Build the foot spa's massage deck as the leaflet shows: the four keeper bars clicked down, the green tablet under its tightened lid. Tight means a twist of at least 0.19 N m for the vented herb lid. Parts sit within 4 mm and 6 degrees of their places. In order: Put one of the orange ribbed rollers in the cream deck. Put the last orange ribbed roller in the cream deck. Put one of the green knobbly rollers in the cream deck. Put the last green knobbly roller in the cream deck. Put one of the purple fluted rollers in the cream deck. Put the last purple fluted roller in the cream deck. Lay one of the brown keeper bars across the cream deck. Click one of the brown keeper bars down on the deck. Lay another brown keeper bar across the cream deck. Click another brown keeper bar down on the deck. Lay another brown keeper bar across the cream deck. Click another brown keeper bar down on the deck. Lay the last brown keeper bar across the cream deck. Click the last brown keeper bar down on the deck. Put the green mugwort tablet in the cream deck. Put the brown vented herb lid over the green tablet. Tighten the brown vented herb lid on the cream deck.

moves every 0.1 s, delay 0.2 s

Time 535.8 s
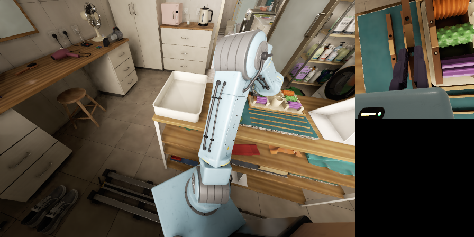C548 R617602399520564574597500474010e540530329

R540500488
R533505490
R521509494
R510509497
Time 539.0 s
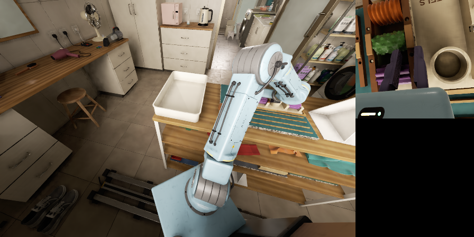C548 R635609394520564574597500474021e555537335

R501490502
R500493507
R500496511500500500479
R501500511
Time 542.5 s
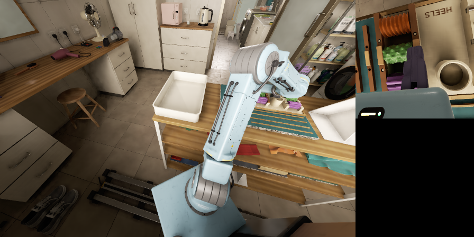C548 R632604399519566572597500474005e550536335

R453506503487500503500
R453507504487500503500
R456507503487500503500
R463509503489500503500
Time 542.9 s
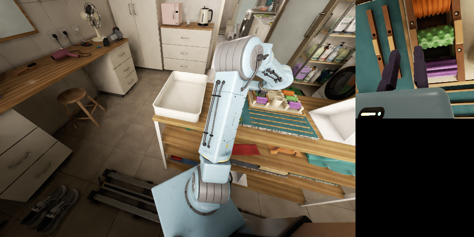C548 R609606400515581556597500474024e535533334

R471509502492500503500
R481508501495500502500
R489507501497500501500
R496505500
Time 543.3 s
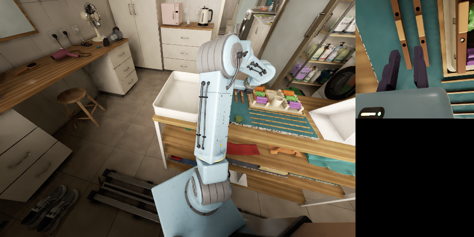C548 R597609401512588546597500474024e526534336

hold
hold
hold
R500505503
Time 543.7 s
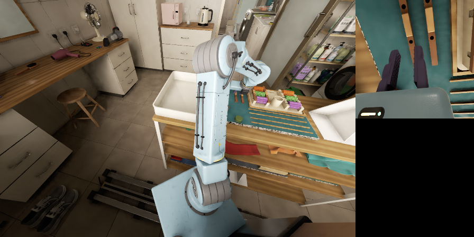C548 R595610401512589545597500474024e526534336

R501510506
R501513508
R501513508
R500512507
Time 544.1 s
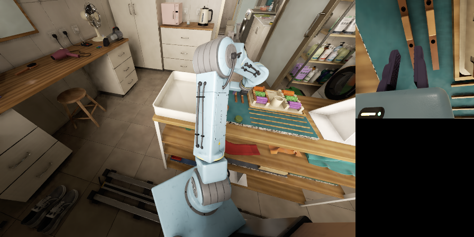C548 R595615404512589545597500474024e526536339

R500508505
R500504502
hold
hold
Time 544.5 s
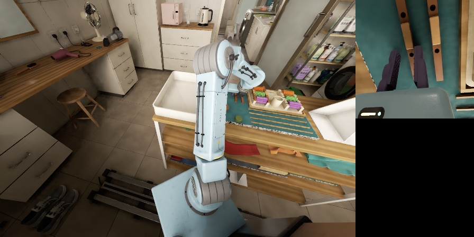C548 R595618405512589545597500474024e527538342

R500500500501499500476
hold
R499500500500500500500
hold
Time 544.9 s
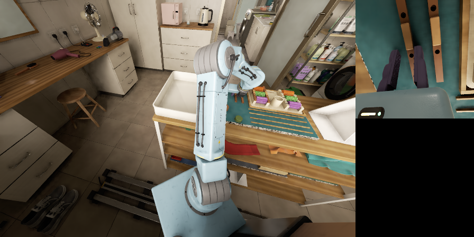C548 R595618405511588545597500475015e527538342

hold
hold
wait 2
R501489500
R505477499
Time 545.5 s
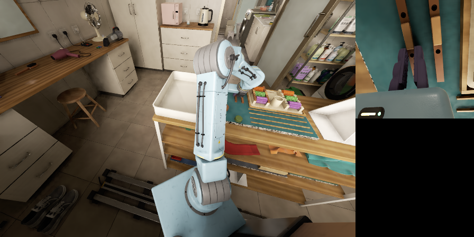C548 R595618406512588545597500475011e527538342

R516470496
R529470492
R540475489
R545484487
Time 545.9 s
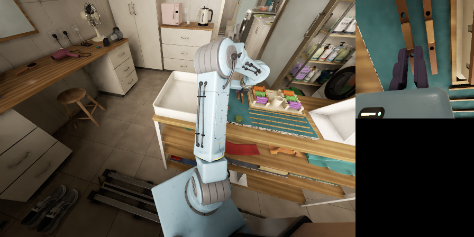C548 R600608404512589545597500475011e530536339

R549491487
R550493486
R550495486
R550495486
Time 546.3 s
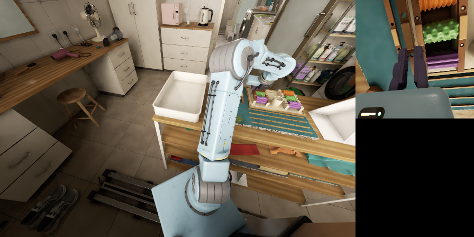C548 R620601398511589545597500475011e545538340

R550495487
R551495486500501499500
R551495486
R550496486
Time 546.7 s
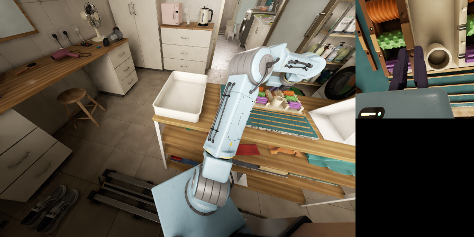C548 R642599392512589545597500475011e562545341

R550499486
R548503487
R540510489
R530516492
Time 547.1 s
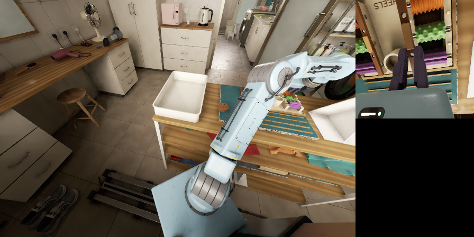C548 R664598386512589544597500474011e582555339

R517517496
R507514499
R502507499
hold
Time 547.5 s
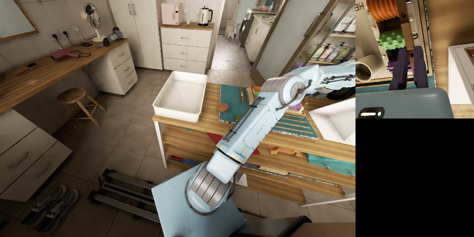C548 R675605383512589545597500474011e591562337

R500500500
hold
hold
R499502499
R499504499
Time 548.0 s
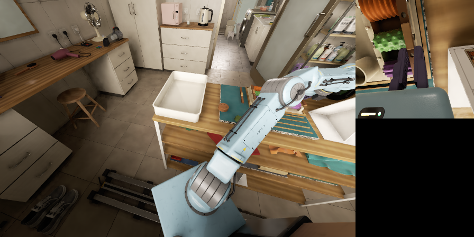C548 R676606383512589545597500474011e591562338

R500505499
R500505499
R500505500
R500504500
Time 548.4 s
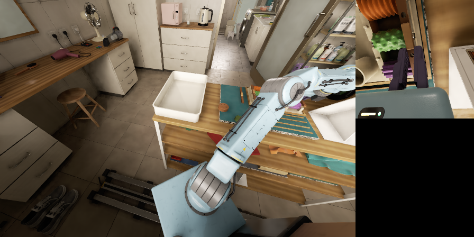C548 R675608382512589545597500474011e590562338

R500504500
R500500500
hold
hold
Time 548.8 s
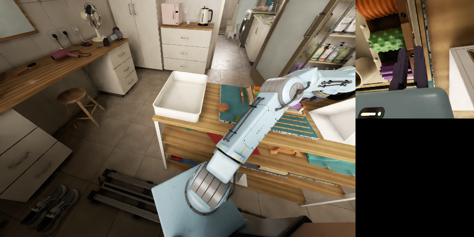C548 R676609382513588545597500474011e590562338

hold
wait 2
R500500500500500500510
hold
hold
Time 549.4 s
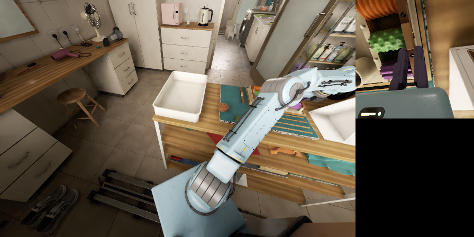C548 R676608382512589545597500474014e590562338

hold
R500498500
R501495500
R501492501
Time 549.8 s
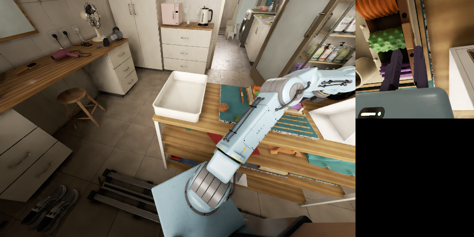C548 R676608382512589545597500474021e590562338

R501492502
R501493506
R501496510
R501500511500501500479
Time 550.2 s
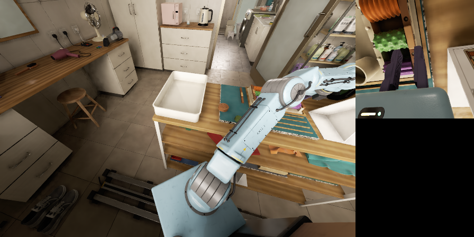C548 R676604384512589545597500474021e591563337

R500502508
R500502505
hold
hold
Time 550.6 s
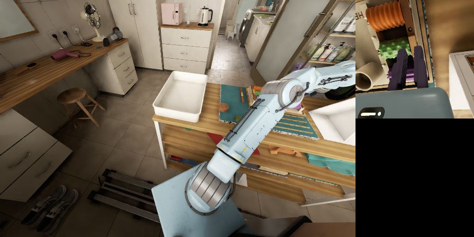C548 R676605387513589545596500473000e592565338

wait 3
R500501500
R500503500
R500504500
R500504500
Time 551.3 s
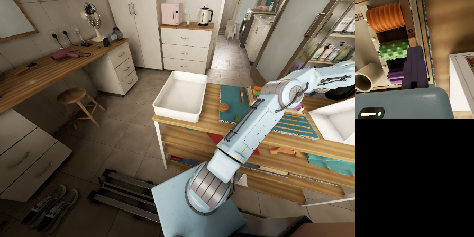C548 R676605387513589545596500473000e592565339

R500504500
R500504500
R500504500
R500504500
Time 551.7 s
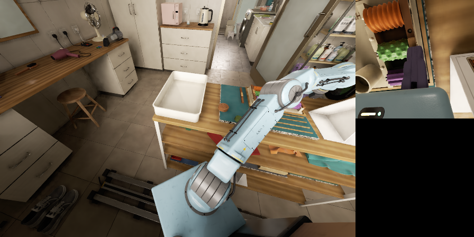C548 R676607387513589545596500473000e592565339

R500506501
R500507501
R500508501
R500510500
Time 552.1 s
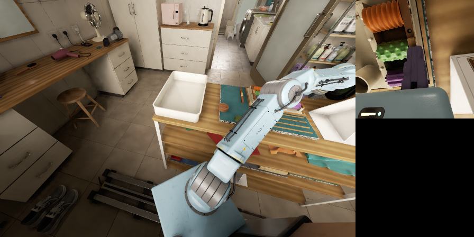C548 R676607388513588545596499473000e592565339

hold
R500510500
hold
hold
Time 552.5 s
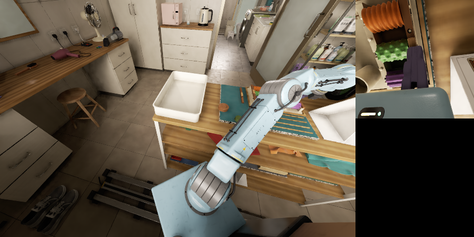C548 R676607388514588546596499473000e592565339

R500503500
R499497500
R496490501
R491484501501500500524
R477486503502499500500
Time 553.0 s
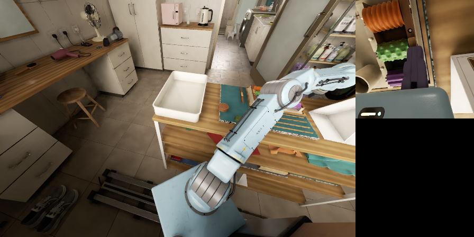C548 R676605388513589545596500473000e591565339

R462492505503500499500
R453496507503500499500
R451498506503500500500
R451499505503500500500
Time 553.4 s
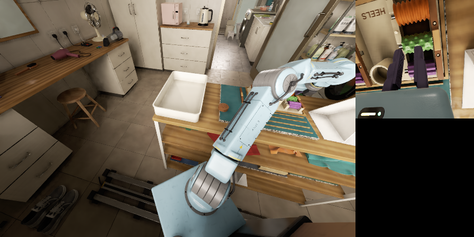C548 R661601390513586549596500474024e576552340

R450499506503500499500
R450499507503500499500
R451499507503500500500
R450500506503500500500
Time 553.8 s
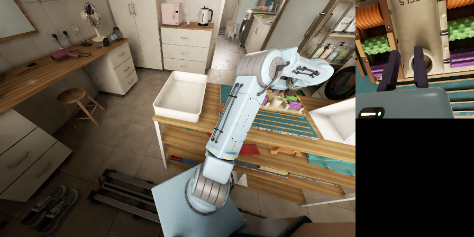C548 R639601392515584553596500474024e557540338

R450501506503500499500
R452503506503500499500
R454507506503500500500
R461513506502500500500e478493492
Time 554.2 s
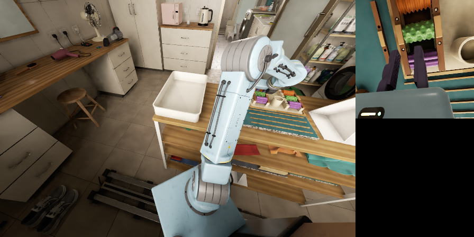C548 R617602395516581557596500474024e541531331

R471518504502500500500e485498498
R484518502e494500501
R493514500
R499509500
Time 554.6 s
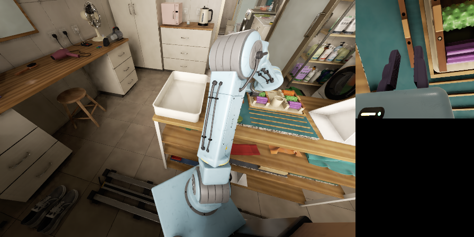C548 R604608397516579560596501474024e535529329

R500503500500500500500
R500500500
hold
R500501501
R501504504
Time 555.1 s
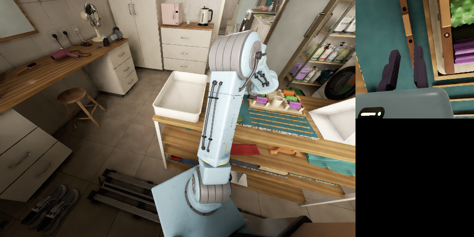C548 R604610397516579560596501473024e535530329

R501509508
R501512510500499499500
R501513511
R501511509
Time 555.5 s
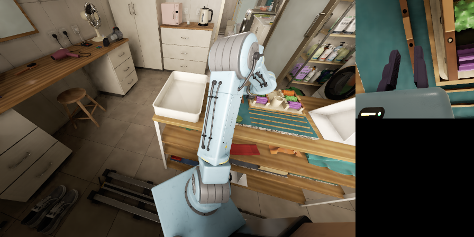C548 R604615401516579560597500474024e536532333

R501508506
R500505503
hold
hold
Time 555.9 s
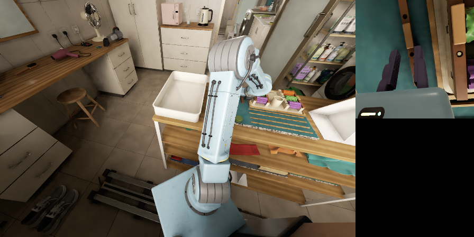C548 R605618403516579560597500474024e537535336

R500500500500500500476
hold
hold
R499499500
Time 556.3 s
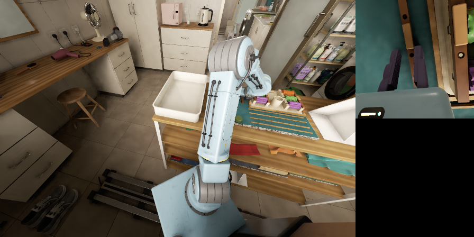C548 R604618403516579560597500474013e537535336

hold
hold
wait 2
R501490500
R504479500
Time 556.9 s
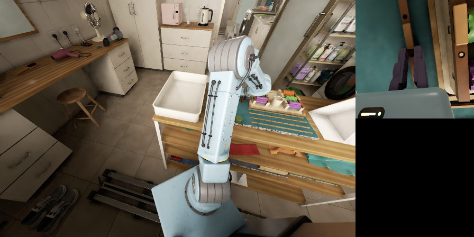C548 R604617403516579560597500474011e536534336

R514471496
R525469493
R536474489
R543481488
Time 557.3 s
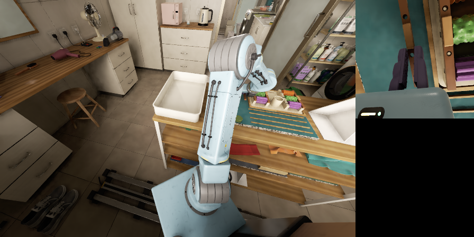C548 R608608402516579560597500474011e538532333

R547488487
R547491487
R547492486
R548494486
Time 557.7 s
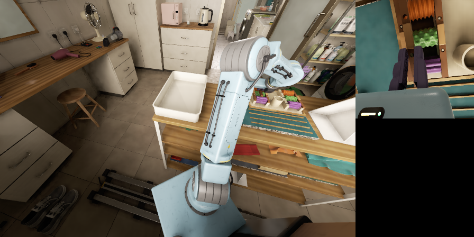C548 R627600396516579559597500474011e550535335

R548498486
R545502487
R537508489
R528514492
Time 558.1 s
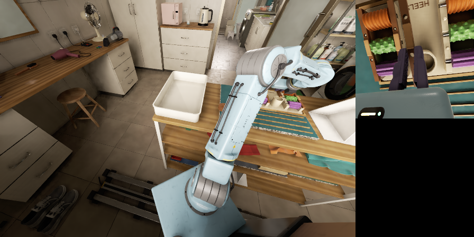C548 R650599389516579559597500474011e565542336

R516516496
R506513498
R501507500
hold
